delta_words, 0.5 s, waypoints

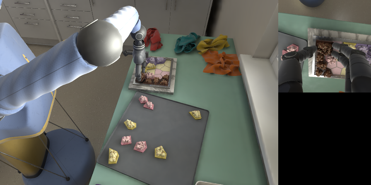R -19 760 867, 0 100 0, 14 0 99, 47, tips 0 -36 176, 15 33 178, -15 34 178. Base. Camera 835, -2 73 69, 100 3 0

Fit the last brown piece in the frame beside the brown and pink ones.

R down 17 ccw 1 tipleft 1 close 15t500508498i500495499m500492498 B500500500
